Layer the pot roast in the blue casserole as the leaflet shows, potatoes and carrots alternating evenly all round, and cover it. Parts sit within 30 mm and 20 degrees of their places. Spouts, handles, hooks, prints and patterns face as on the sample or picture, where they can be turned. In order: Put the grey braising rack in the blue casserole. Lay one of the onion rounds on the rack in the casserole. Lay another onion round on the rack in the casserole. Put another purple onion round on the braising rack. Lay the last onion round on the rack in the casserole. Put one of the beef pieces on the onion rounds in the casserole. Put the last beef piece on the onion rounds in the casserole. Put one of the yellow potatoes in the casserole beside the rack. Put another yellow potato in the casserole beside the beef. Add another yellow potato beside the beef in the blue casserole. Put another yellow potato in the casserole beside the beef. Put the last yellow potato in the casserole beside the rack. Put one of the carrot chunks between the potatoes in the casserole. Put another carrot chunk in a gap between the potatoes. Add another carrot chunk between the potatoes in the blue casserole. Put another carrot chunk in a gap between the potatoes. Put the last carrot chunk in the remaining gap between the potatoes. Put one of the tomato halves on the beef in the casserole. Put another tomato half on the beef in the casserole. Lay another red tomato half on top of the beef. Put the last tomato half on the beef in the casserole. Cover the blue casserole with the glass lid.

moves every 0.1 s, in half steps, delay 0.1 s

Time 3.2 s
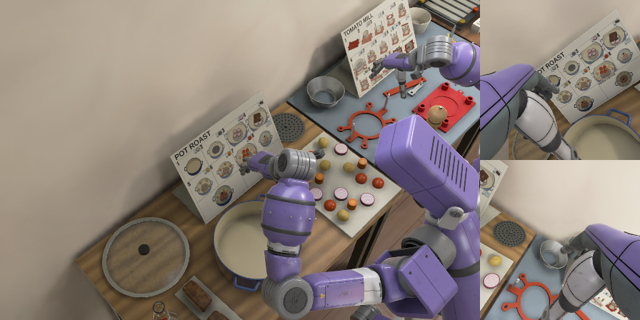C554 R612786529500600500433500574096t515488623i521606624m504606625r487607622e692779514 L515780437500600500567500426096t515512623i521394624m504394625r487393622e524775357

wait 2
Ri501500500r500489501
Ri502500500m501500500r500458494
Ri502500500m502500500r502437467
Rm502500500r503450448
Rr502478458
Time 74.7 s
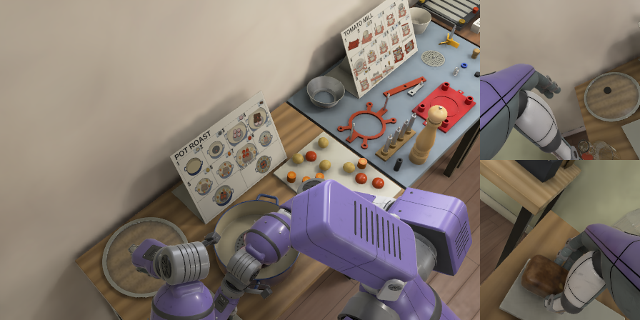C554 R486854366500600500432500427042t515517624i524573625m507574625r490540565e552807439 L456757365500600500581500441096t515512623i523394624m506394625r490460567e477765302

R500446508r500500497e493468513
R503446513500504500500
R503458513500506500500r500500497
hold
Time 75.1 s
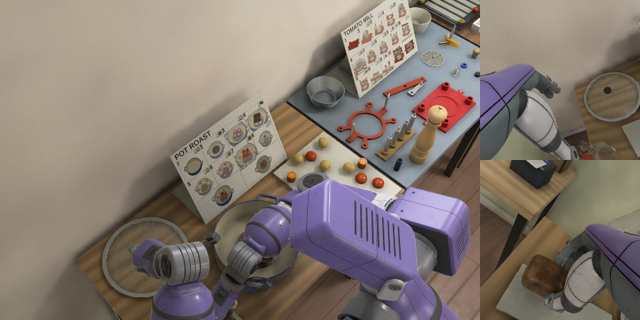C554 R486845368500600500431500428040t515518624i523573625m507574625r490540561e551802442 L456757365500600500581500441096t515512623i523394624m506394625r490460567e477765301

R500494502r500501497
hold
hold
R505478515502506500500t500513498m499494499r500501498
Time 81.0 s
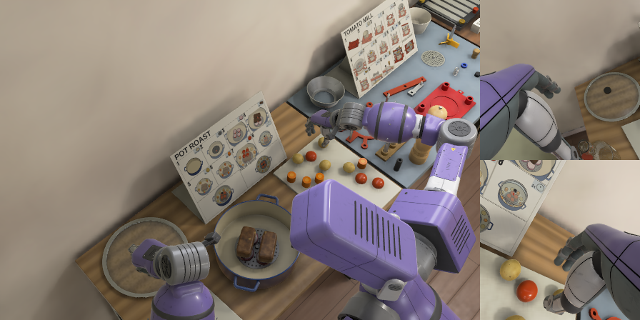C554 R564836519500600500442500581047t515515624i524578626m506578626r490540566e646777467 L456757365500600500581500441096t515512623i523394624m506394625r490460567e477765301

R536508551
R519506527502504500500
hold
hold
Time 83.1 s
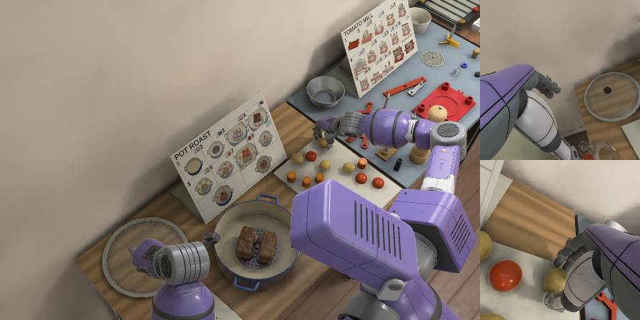C554 R571855527500600500454500589040t515519624i524575626m506574626r490540566e642781468 L456757365500600500581500441096t515512623i523394624m506394625r490460567e477765301

Rt500501500i500494500m500499500
Rt500499500i500494500m500500499
Rt500502500i500499500m500497499
Rt500508498i500498499m500495498r500500498
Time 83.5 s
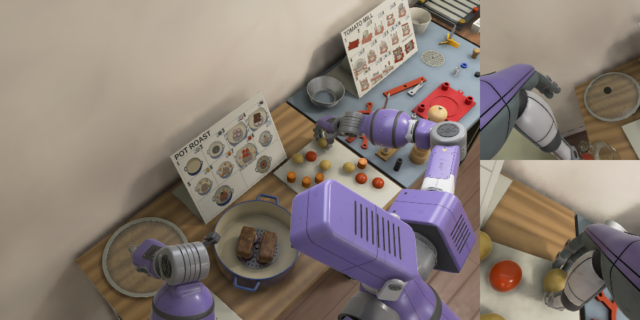C554 R571855527500600500454500589035t515520625i524569626m506571626r490540566e642781468 L456757365500600500581500441096t515512623i523394624m506394625r490460567e477765301

R500496500t500508499i500499499m500496499r500500497
R498476498
R495454493t500507499i499498499m500496499r500500497
R493446486500498500500r500500497
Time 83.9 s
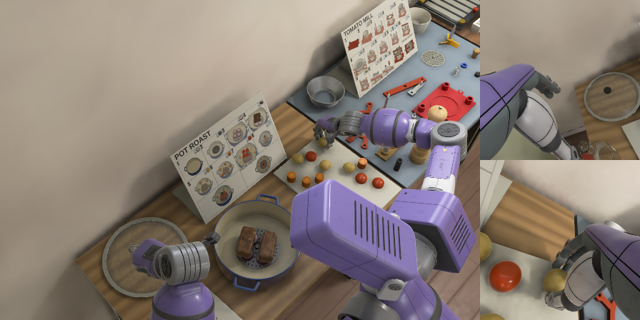C554 R570853527500600500454500589033t515521625i524569625m506570625r490540563e643781468 L456757365500600500581500441096t515512623i523394624m506394625r490460567e477765301

R490452481500496502500
R493474486t500507499i500497500r500501497
R497492495500498500500
Rt500508499r500501498
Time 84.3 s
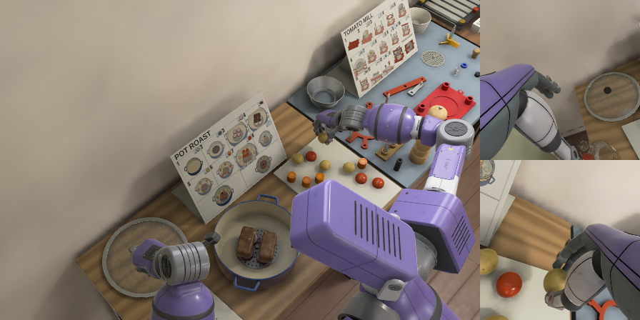C554 R569844524500600500452500588033t516521624i523569625m506570625r490541560e645778467 L456757365500600500581500441096t515512623i523394624m506394625r490460567e477765301

hold
R498496498m500495499r500501499
R489482483500496500500r500501499
R477466464500490500500
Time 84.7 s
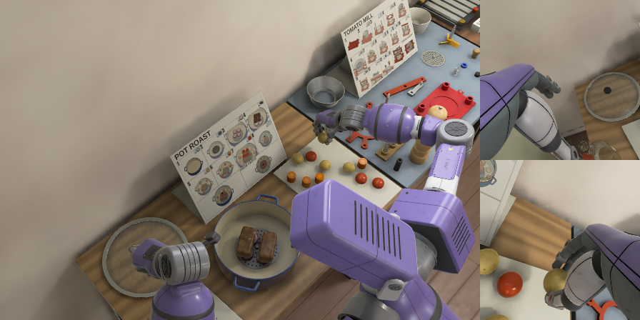C554 R569843524500600500452500587033t516521625i524569625m506570625r490542558e645778467 L456757365500600500581500441096t515512623i523394624m506394625r490460567e477765301

R464460441500484500500r500500499
R452458420500478500500t500509498
R448468411498474500500i499496499
R444476408498472500500r500501499
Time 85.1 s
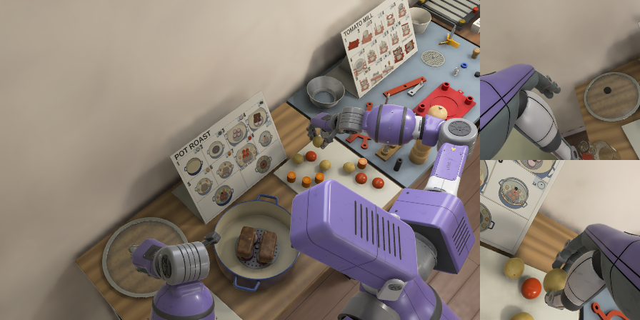C554 R561836512500600500442500582033t516521625i524569625m506570626r490542557e646776467 L456757365500600500581500441096t515512623i523394624m506394625r490460567e477765301

R443486406500468500500
R443492406500468500500
R443496406498468500500
R443498406498468500500e466518515
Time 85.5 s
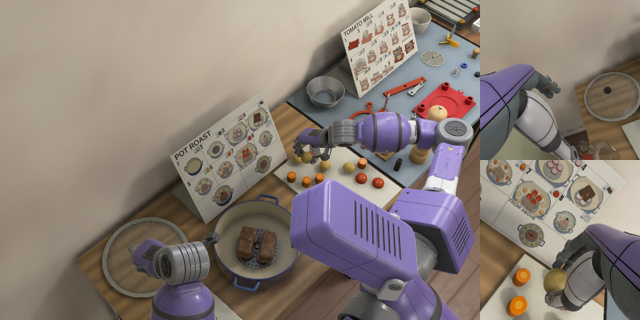C554 R550832492500600500426500567033t516521624i523569625m506570626r490543556e643778468 L456757365500600500581500441096t515512623i523394624m506394625r490460567e477765301

R443500406500466500500e460518516
R445500406500468500500e451520516
R445500406498470500500
R443504406498470502500
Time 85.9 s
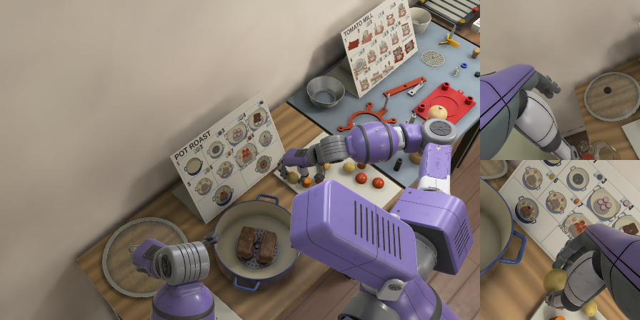C554 R539832474500600500413500549033t516521624i523569625m506570626r490543556e634782472 L456757365500600500581500441096t515512623i523394624m506394625r490460567e477765301

R446518410500474502500
R449536413500478500500
R461562436498484500500
R473584455498490500500e463544492
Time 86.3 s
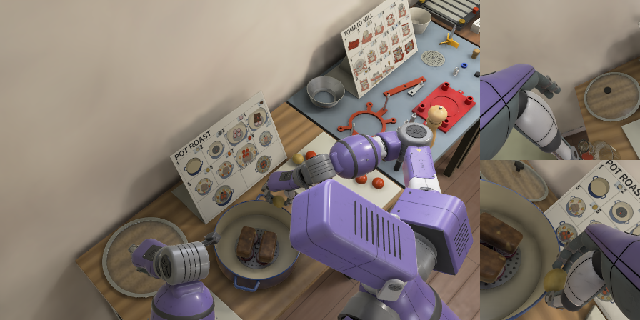C554 R526835452500600500404500529033t516521624i523569625m506570626r490543556e619790474 L456757365500600500581500441096t515512623i523394624m506394625r490460567e477765301

R488584479500496500500e485532493
R498572491e498528491
R500552498
R500534500
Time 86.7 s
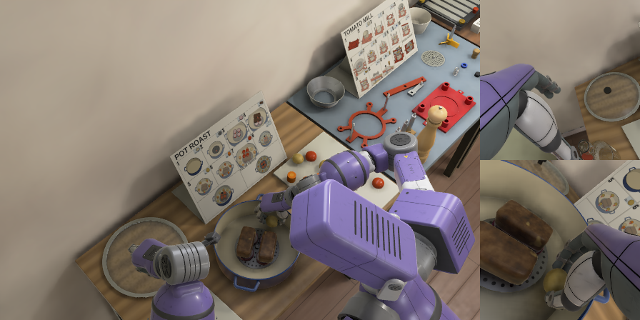C554 R522851446501600500403501524033t516521624i523569625m506570626r490543556e614798472 L456757365500600500581500441096t515512623i523394624m506394625r490460567e477765301

hold
R502504502
hold
hold
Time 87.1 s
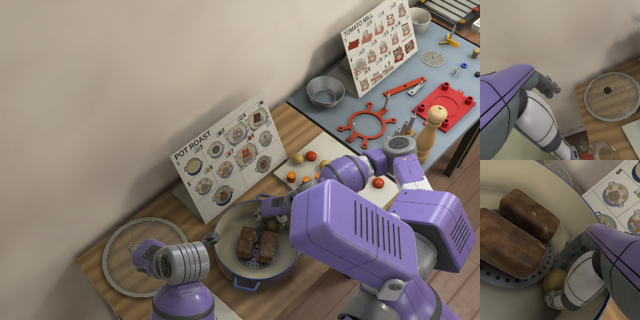C554 R522857446500600500403500524033t516521624i523569625m506570626r490543556e615800471 L456757365500600500581500441096t515512623i523394624m506394625r490460567e477765301

R500500500t499506499i500498500
Rt500502500i500499500m500498500
Rt500499500i500501500m500501500
Rt500499500i500501500m500502500
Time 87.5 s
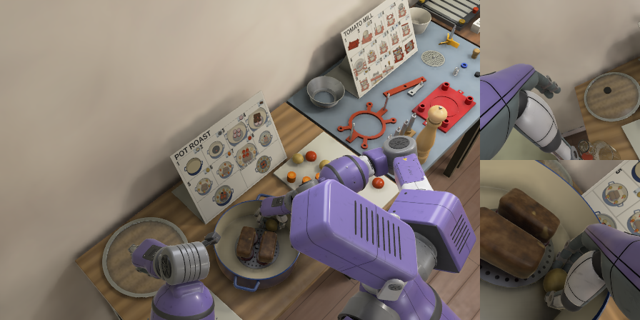C554 R522857446500600500403500525033t515521624i524569626m506570626r490543556e615800471 L456757365500600500581500441096t515512623i523394624m506394625r490460567e477765301

Rt500498500i500502500m500502500
Rt500498500i500503500m500503500
Rt500496500i500506500m500505500r500499501
Rt500498500r500498505
Rr500497507
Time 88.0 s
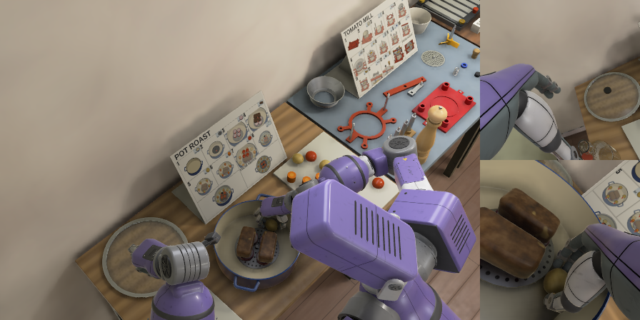C554 R522857446500600500403500525043t515517624i524574626m506575626r490543557e615800471 L456757365500600500581500441096t515512623i523394624m506394625r490460567e477765301

Rr500498506
R500498500r500499505
R500482500
R499462504
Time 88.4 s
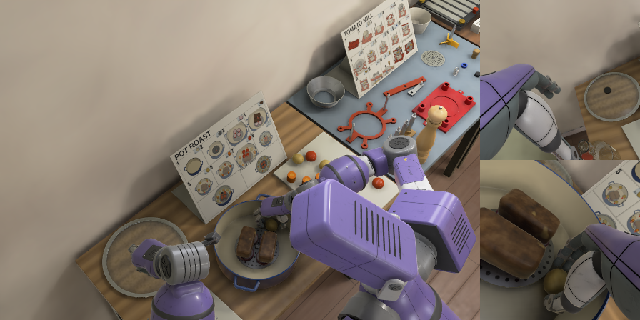C554 R522856446500600500403500525045t515517624i524576626m506577626r490540565e615800471 L456757365500600500581500441096t515512623i523394624m506394625r490460567e477765301

R502438511500502500500r500500501
R506420520500506500500
R516422538500512500500
R524436560500520500500
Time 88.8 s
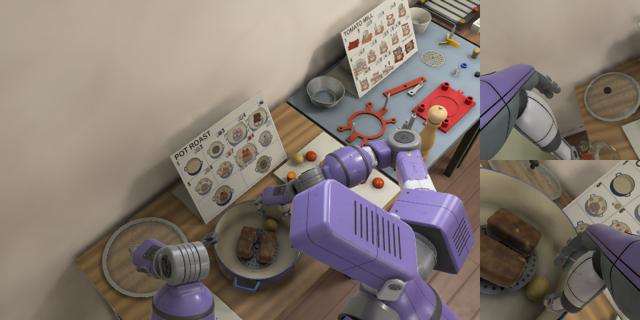C554 R523842449500600500404500528045t515517624i524576626m506577626r490540566e616795473 L456757365500600500581500441096t515512623i523394624m506394625r490460567e477765301

R530460580500528500500
R535484592500534500500t499500500
R537498592500538500500e542476497
R536500590500538500500e533476497
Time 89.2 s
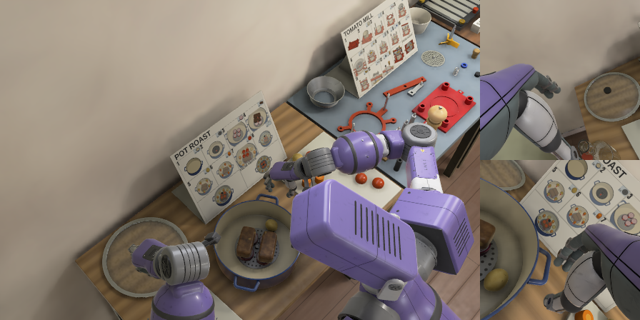C554 R530835467500600500412500548044t515517624i524576626m506577626r490540566e624789473 L456757365500600500581500441096t515512623i523394624m506394625r490460567e477765301

R533500585500536500500
R535500585500538500500
R534502587500538498500
R534502587500536498500
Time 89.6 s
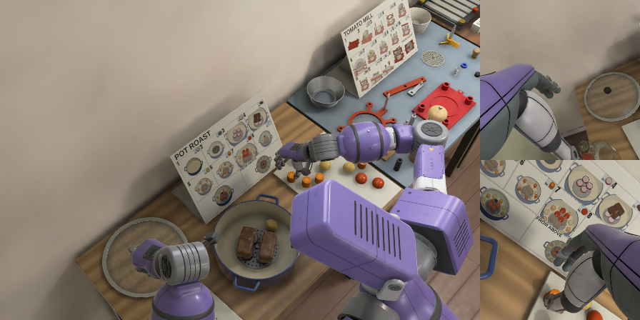C554 R536835483500600499427500568044t515517624i524576626m506577626r490540566e630785472 L456757365500600500581500441096t515512623i523394624m506394625r490460567e477765301

R535504592502536500500
R536506590502534500500
R531508576500526500500
R521508556500516500500
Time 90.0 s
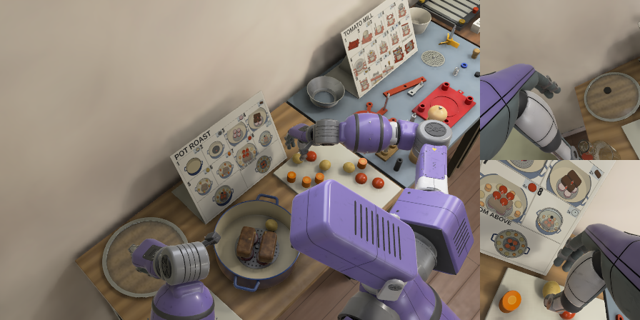C554 R545836505500600499449501586044t515517624i524576626m506577626r490540566e632784472 L456757365500600500581500441096t515512623i523394624m506394625r490460567e477765301

R510506529502508498500
hold
hold
hold
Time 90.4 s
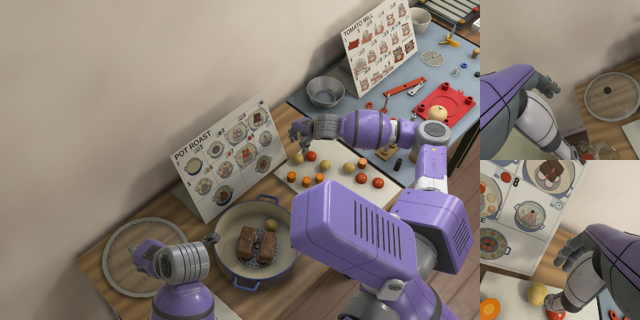C554 R547837510500600500454500589044t515517624i524576626m506577626r490540566e632785472 L456757365500600500581500441096t515512623i523394624m506394625r490460567e477765301

R502524500t500496500i500504500m500504500
R502550498500500502500
R500568498
R500568500
